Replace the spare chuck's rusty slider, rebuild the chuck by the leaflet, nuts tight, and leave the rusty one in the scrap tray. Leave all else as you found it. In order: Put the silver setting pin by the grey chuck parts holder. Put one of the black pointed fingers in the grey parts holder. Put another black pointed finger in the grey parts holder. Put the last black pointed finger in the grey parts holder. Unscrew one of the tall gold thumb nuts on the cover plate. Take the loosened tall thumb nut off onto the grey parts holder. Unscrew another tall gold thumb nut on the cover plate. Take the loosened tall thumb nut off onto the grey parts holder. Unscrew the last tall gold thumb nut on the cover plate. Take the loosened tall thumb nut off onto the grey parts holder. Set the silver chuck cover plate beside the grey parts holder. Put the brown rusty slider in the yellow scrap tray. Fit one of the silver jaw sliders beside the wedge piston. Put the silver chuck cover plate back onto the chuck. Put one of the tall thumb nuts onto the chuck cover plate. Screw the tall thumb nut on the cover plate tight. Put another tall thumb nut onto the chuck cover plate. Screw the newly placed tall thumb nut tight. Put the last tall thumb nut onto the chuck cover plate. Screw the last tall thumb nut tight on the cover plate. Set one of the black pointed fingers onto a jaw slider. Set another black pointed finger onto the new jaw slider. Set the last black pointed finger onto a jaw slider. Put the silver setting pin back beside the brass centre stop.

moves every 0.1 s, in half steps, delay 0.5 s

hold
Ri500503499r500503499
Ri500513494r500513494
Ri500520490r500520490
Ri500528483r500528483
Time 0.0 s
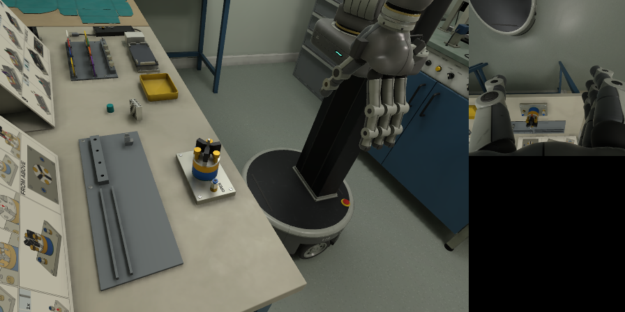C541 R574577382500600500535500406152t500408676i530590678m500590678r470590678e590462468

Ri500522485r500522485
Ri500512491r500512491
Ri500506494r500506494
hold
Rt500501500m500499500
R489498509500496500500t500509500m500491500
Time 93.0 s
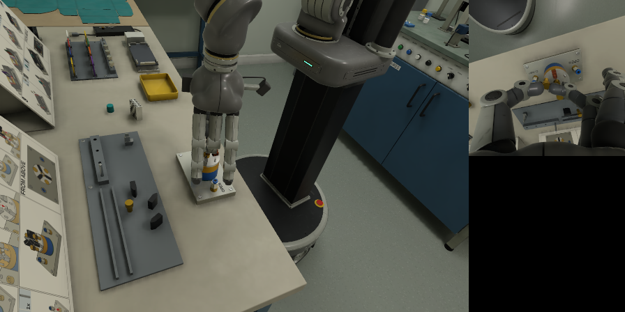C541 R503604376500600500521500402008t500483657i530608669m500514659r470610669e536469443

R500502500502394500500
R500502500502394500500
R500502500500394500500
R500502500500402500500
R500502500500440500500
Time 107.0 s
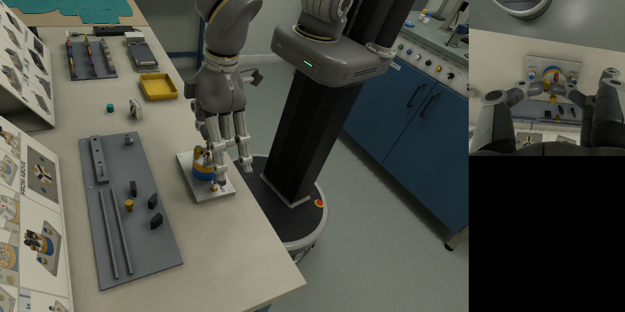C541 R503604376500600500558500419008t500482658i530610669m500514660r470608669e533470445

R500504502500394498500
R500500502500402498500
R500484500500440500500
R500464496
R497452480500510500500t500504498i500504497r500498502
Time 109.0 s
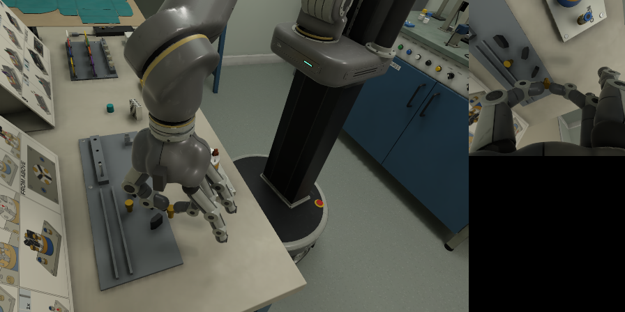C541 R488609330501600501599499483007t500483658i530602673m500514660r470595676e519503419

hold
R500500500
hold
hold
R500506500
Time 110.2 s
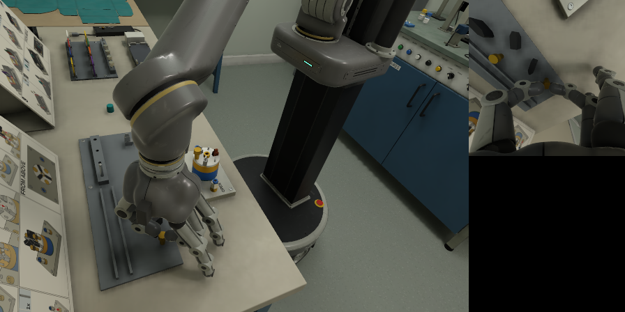C541 R486618325500600500597500474007t500483658i530595676m500514660r470594676e519516411

Rt500500499m500499500
Rt500498500m500502500
Rt500497500m500503500
Rt500497500m500504500
Ri500509496r500509496
Ri500517491r500519490
Ri500520488r500520489
Ri500519487r500516490
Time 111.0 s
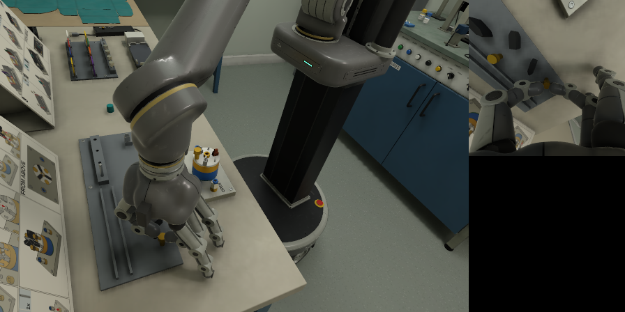C541 R486618325500600500597500474008t500483658i530595676m500514660r470594676e519516411

Ri500513490r500510492
R500492502500504498500i500509493r500507494
R500476504500508498500i500505496r500508493
R501464512500524500500i500503497r500507493
R504460522500548500500r500505496
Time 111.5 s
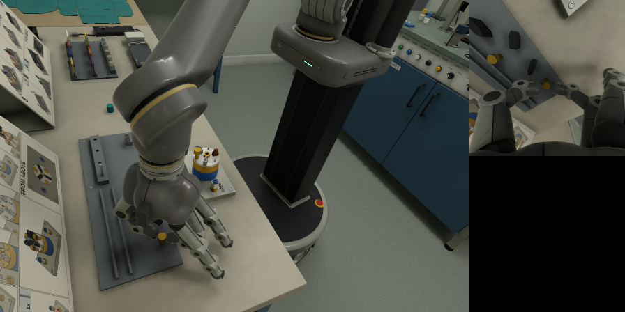C541 R486618325500600500597500474014t500480657i530612667m500518660r470613667e519516411

R506462530500568500500i500501499r500505496
R508464533502578500500
R509464535502582500500i500503497r500503497
R509466535500584500500i500504496
R509468535500584500500
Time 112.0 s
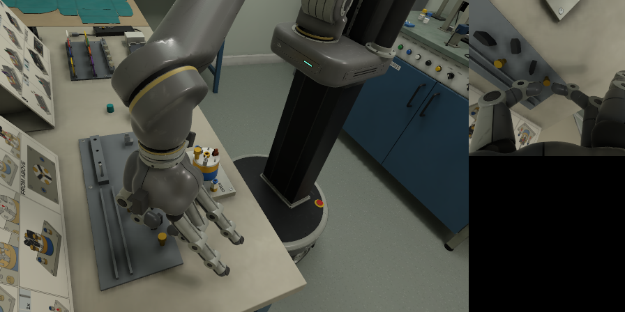C541 R487613326501600500592499460014t500480657i530623659m500518660r470621660e520512413

R509470535502582498500i500503497
R509472535502582498500
R509474535502584500500
R509476535500584500500
R509478535500582500500i500503497
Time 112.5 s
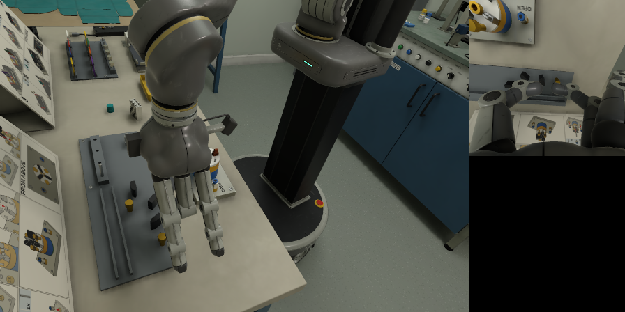C541 R489603336500600499537499407014t500480657i530621660m500518660r470624657e524497419

R507478536502582500500
R509480535502584500500
R509484535500584498500i500503497
R507486536500582498500i500503497
R509488535502582500500i500503497
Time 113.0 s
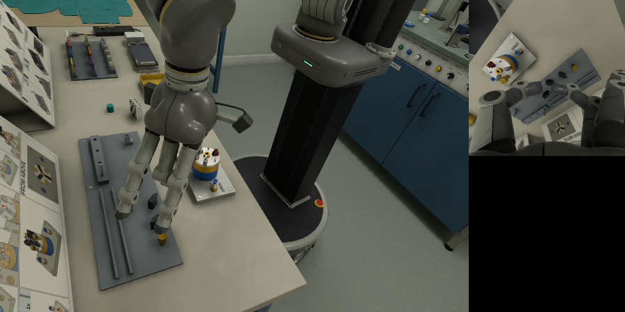C541 R491596346500600499458499409014t500480657i530620661m500518660r470625657e532485425

R509492535502582500500i500503497
R509496535502582500500
R509502535502584500500i500505496
R508512533500582500500
R506524532500576500500i500505496
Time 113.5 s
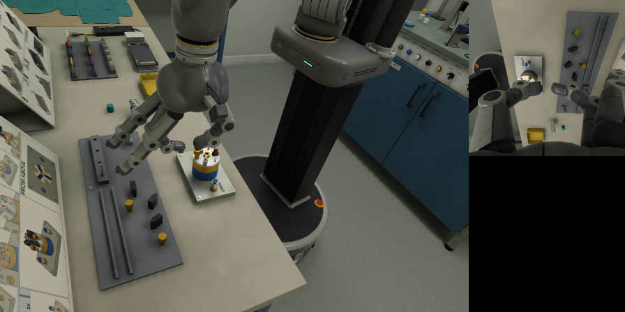C541 R493591356500600499405500468014t500480657i530617663m500518660r470625657e540476429

R504538528500562500500i500505496
R503552518500540500500i500504496
R503550508500520500500
R502534502i500504496
R500518502500500500500
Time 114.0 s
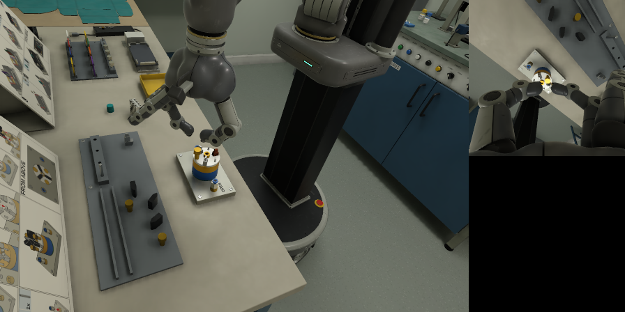C541 R496592365500600500411500546014t500480657i530620661m500518660r470625657e548471431

R500506500500500500500
R500502500
hold
hold
hold
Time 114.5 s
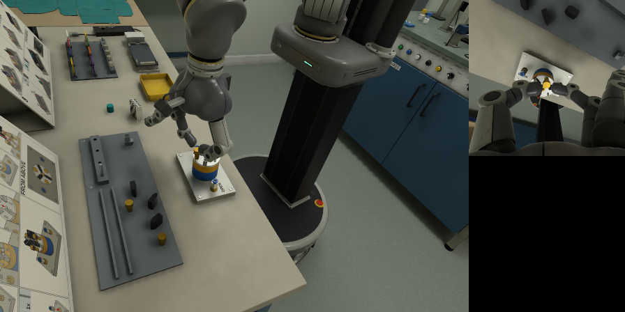C541 R497603368500600500427500568014t500480657i530621661m500518660r470625657e548474428

Rt500505500i500503497m500495500
hold
Rm500495500
Rt500499500i500504496m500495500
Rt500501499i500503497m500496498r500499501
Rt500504497i500500499m500492495r500493506
Ri500497502m500494495
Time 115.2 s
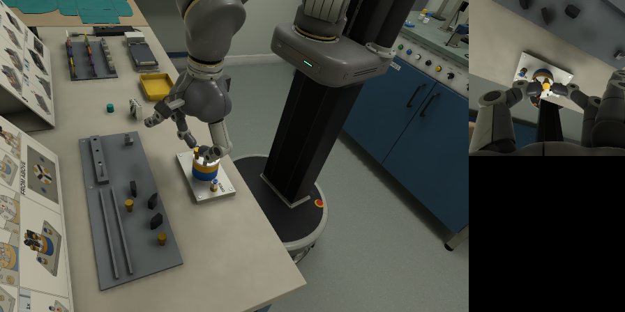C541 R497604369500600500427500568013t500481657i530621660m500517660r470625657e548474427

Rt500505497i500497502m500493496r500492506
R500500500500496500500t500506497i500498501m500492496r500492506
R500500500500486500500i500501500m500491496r500492506
R500500500500460500500i500501499m500490495r500492505
R500500500500426500500t500507497i500501499m500489495r500492505
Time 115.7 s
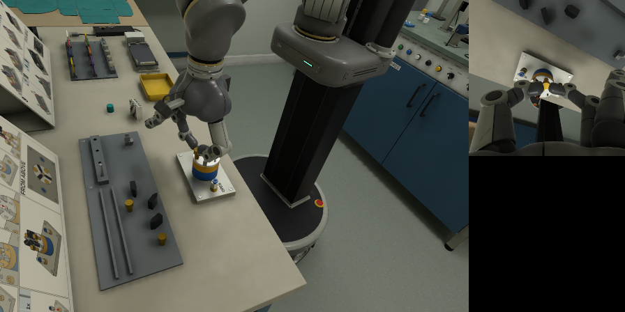C541 R497604369500600500427500568007t500483658i530617663m500513660r470621660e548474427

R500500500500402500500t500507496i500497502m500488494r500492505
R500500500500396500500i500493504r500492505
R502500500500396500500r500492504
R502500500500396500500
R502502500500396500500i500494503r500495502
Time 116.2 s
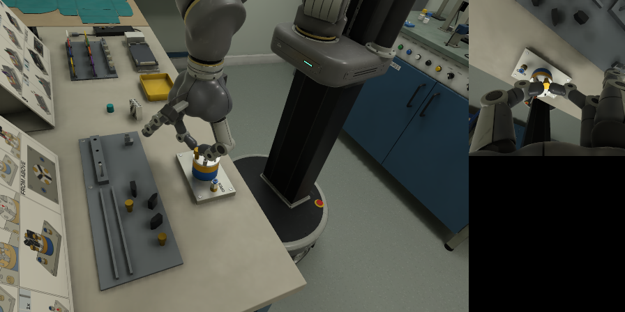C541 R497604368500600500413500550007t500483658i530611668m500514660r470609669e547474428

R502502500500396498500i500494503r500496502
R502502500500396498500
R502502500500396500500i500495502
R502502500500396500500
R502502500500396500500i500496502
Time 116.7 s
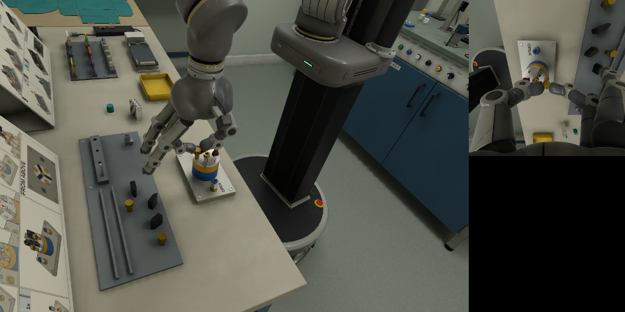C541 R497604368499600500412500453007t500483658i530604672m500514660r470598675e540473433

R502502500500396500500
R502502500500396500500
R502502500500396498500
R500502502500394498500
R500502502500396500500
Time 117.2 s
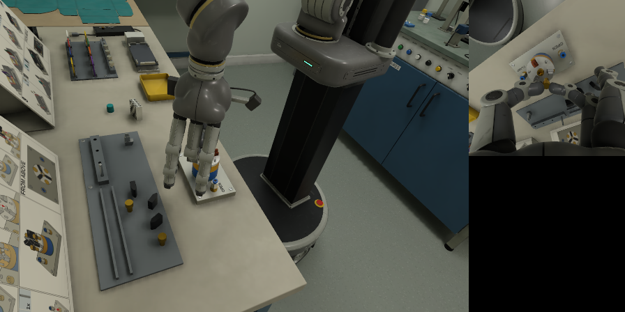C541 R497604368500600500494500400007t500483658i530596675m500514660r470595676e532474438

R500502500500396500500
R500502500500396500500
R500502500500396500500
R500502500500396500500
R500502500500396500500
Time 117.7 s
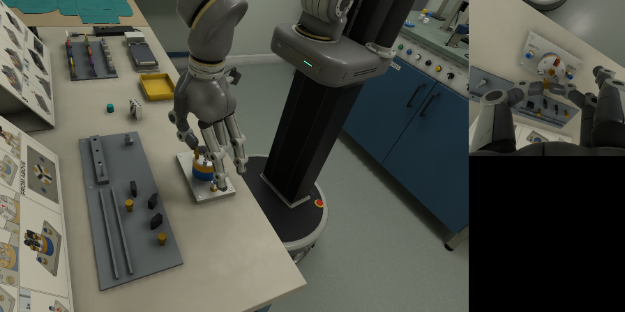C541 R497604368500600500582500443007t500483658i530595677m500513660r470595676e525476443

R500502500500420500500
R500502500500462500500
hold
hold
R502502498500510500500t500506497m500491496
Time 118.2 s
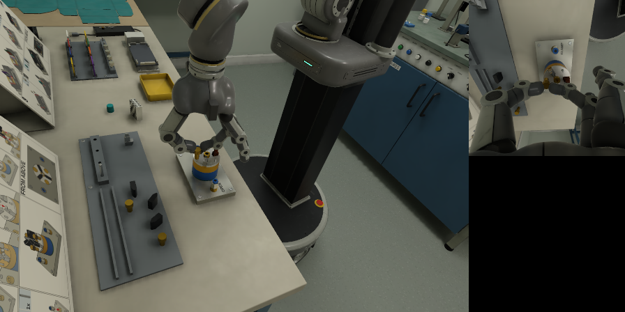C541 R497604369500600500592500540007t500483658i530594677m500513660r470595676e518479447

R502502498500526500500t500502499m500497499
R502502498500558500500t500499500m500501500
R502502498502588500500t500498500m500502500
R500502498502602498500t500497500m500503500
R500500500500604500500
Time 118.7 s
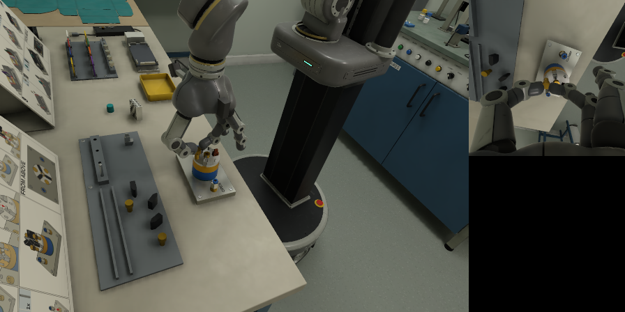C541 R497604369500600500578501563007t500483658i530594677m500513660r470595676e515480449

R498500502500604500500t500498500
R500498500500604500500t500499500i500513493m500502500r500512494
R500498498500606500500t500501500i500519490m500501500r500517491
R500500498500606500500t500501500i500523485r500521487
R498500500500606500500r500516489
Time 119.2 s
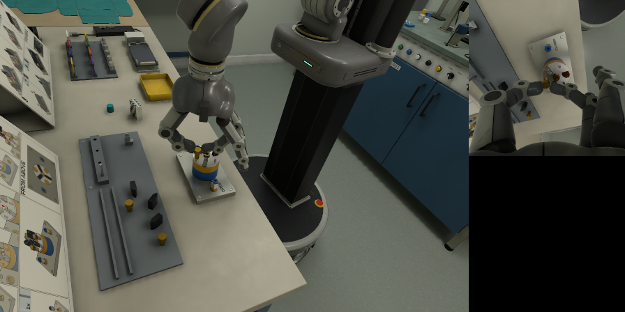C541 R497604368500600500600500496011t500481658i530594677m500515660r470595676e519478446

R498500500500606500500i500510492r500513490
R500500500500608500500i500509493r500509493
R500500500500606500500
R498500500502606500500i500505495
R498500502502606500500r500501499
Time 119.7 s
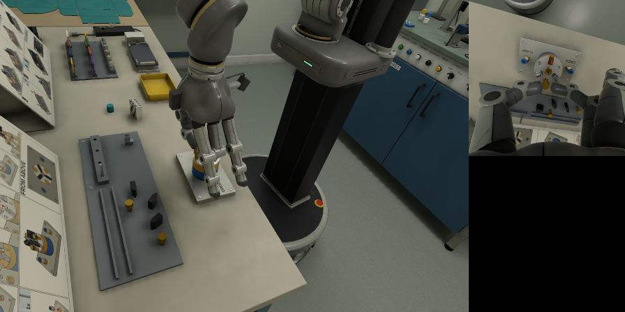C541 R497604368500600500548500412013t500480658i530615665m500517660r470613666e527475441

R500500502500606502500
R500498502500606502500
R500498500500606500500
R500500500500606500500
R500500502500606500500e521500486
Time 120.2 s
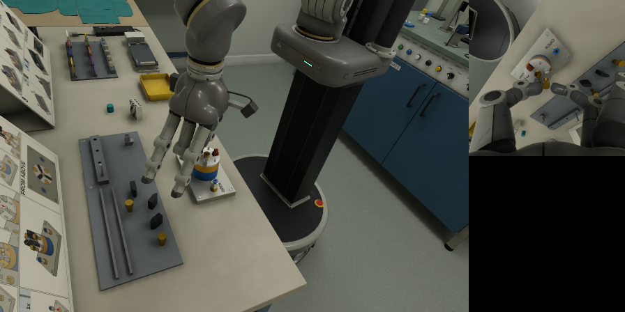C541 R497604368500600500448501414013t500481658i530623658m500517660r470624657e534474436

R502500502500606500500
R500500502500606500500
R500500500500606502500
R500500500500606502500
R502500500500606500500
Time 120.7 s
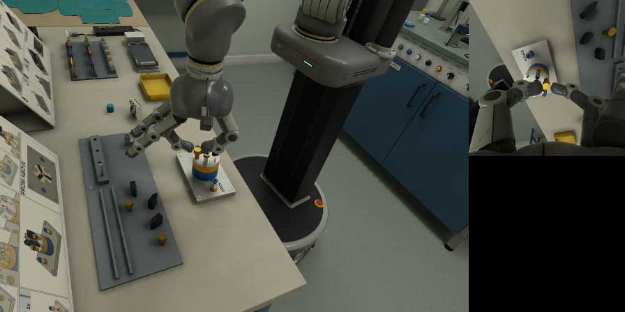C541 R497604368500600500400500501013t500481658i530624657m500517660r470625657e542474431

R500500500500606500500
R500500500500606500500
R502500500500606500500
R502500500502602500500
R500500500502568502500
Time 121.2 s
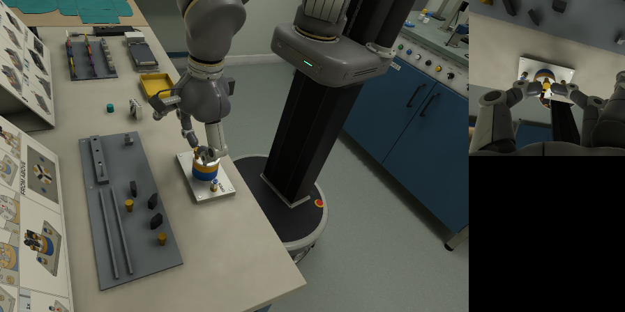C541 R497604369500600500451500587013t500481658i530624657m500517660r470625657e549474426

R500500500500526502500
hold
hold
R500500500500490500500t500502500m500497500
R500500500500474500500t500505500m500495500
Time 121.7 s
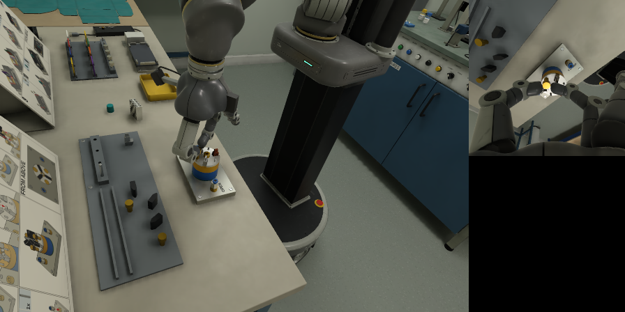C541 R497604369501600500546500589013t500481658i530624657m500517660r470625657e558477420

R500500502500442500500m500495500
R498500500500410500500t500504500m500499500
R498500500500394500500t500500499i500499501m500497498r500499501
R498502500500392500500t500502498i500496504m500494496r500496504
R500502500500394500500t500501498i500494505r500494505
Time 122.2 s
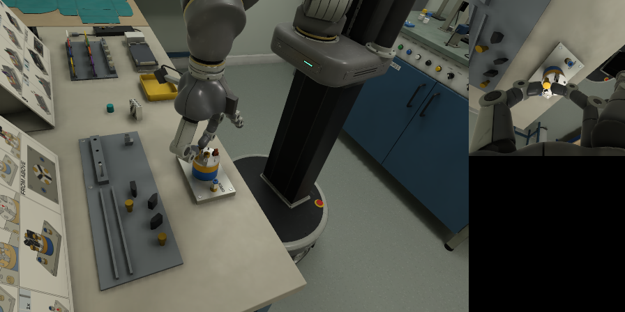C541 R497604368500600500546500589011t500481658i530624657m500516660r470625657e559477420

R500500500500394500500t500502499i500492506m500495498r500493506
R500500500500394498500i500492506r500495504
R500500500500394498500i500493505
R500500498500394500500i500494504
R500500498500392500500i500494504r500501499
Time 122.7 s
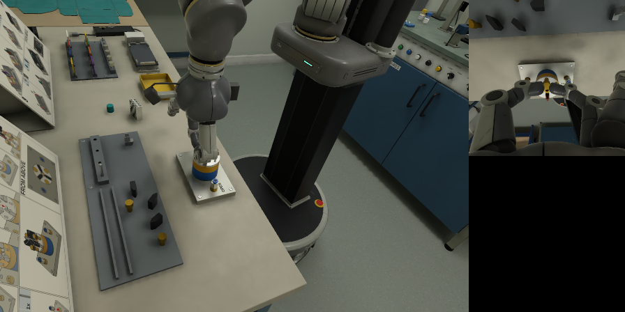C541 R497604369500600500458500591007t500483658i530623659m500514660r470623659e552475425

R500500498500392500500
R500502498500394500500
R502502500500394500500
R502502500500394498500t500504498i500496502m500494498r500502498
R502502500500394498500i500494504r500501499
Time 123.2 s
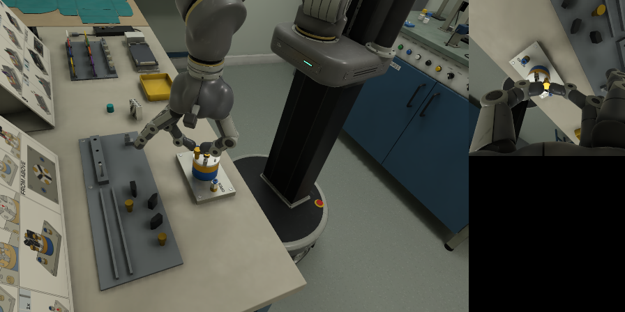C541 R497604368500600500400500510007t500483658i530612667m500514660r470613667e544474430

R502502500500394500500i500493504m500493497r500500499
R502502500500394500500i500493504r500501500
R502502500500394500500t500505497i500493504r500501499
R502502500500394500500
R502502500500394500500i500495502r500499501
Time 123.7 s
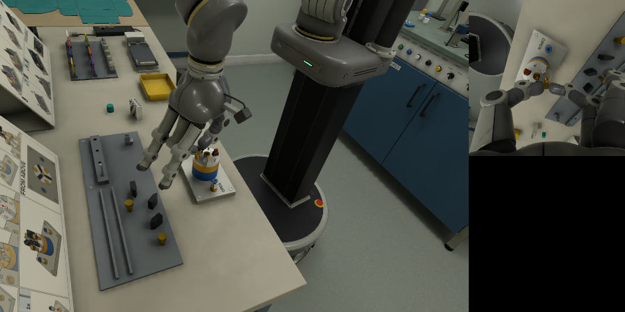C541 R497604368500600500442500419007t500483658i530607670m500514660r470610669e536474435

R502502500502394498500r500495503
R502502500502394500500
R502502502500394500500r500498501
R500502502500394500500r500498501
R500502500500396498500
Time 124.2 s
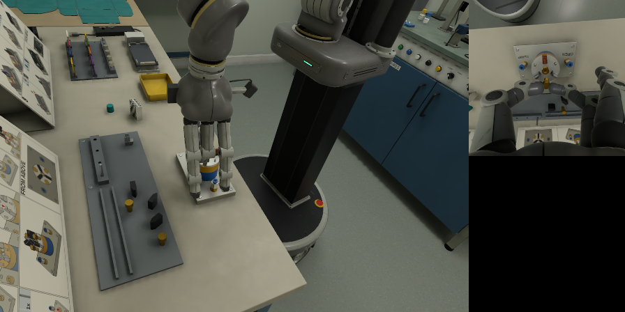C541 R497604368499600500541500409007t500483658i530598675m500513660r470608670e529475440

R500502500500398498500
R500502500500398500500r500497501
R500502500500402500500e467518520
R500502500500434500500
R500502500500476500500r500496502
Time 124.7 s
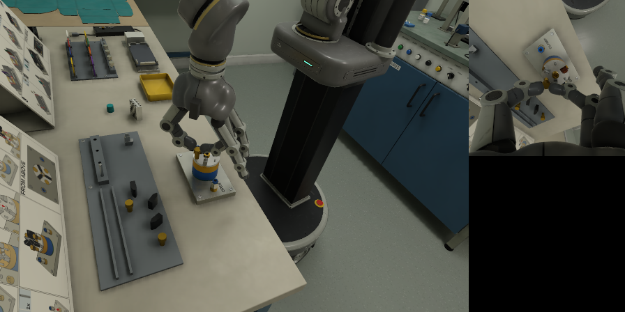C541 R497604368500600500599500489007t500483658i530595676m500513660r470604673e522477445

hold
hold
R500502500500510500500t500503498m500496498
R500502500500524500500t500501500m500499500r500502499
R500502498500558500500t500499500m500501500e508496493
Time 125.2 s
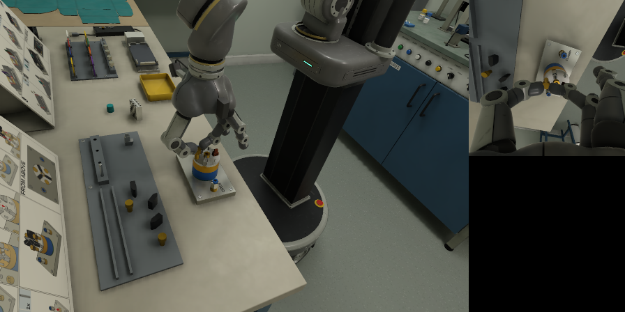C541 R497604369500600500578500563007t500483658i530595676m500513660r470600674e514481450

R502502498500590500500t500497500m500503500
R500502500500602500500
R500500500500602500500
R500500500500604500500i500505498r500505497
R500500498500606500500i500515492m500501500r500515491
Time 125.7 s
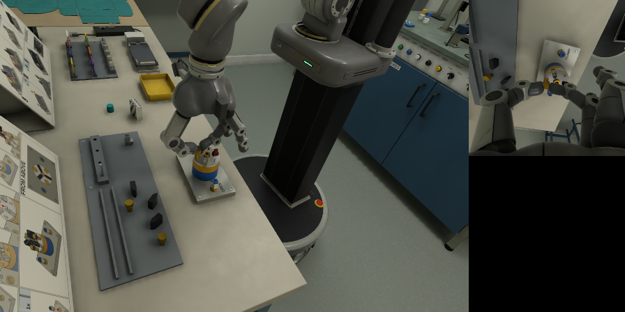C541 R497604369500600500586500552007t500483658i530595676m500513660r470598675e515480449

R500500498500606500500t500501500i500517491r500516490
R498498500500606500500i500516490r500516489
R498498500500606500500i500514490r500512491
R500500500500608500500i500511492
R500500500500606500500i500509493r500505496
